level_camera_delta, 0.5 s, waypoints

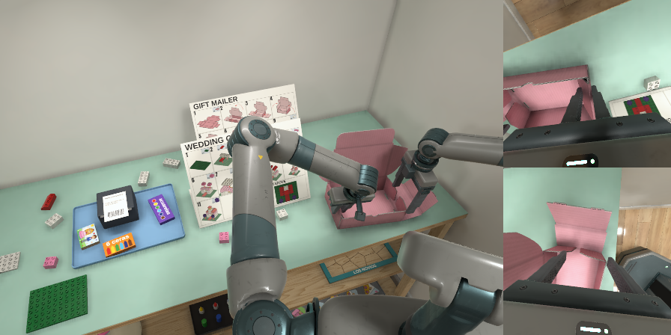R 507 901 776, -2 100 9, 14 10 -98, 101. L 287 934 751, -5 93 36, -99 0 -15, 22. Base. Camera 987, -1 70 72, 100 1 0

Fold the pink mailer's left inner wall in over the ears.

R438462498482540520499 L499521500500500500487 B500500500
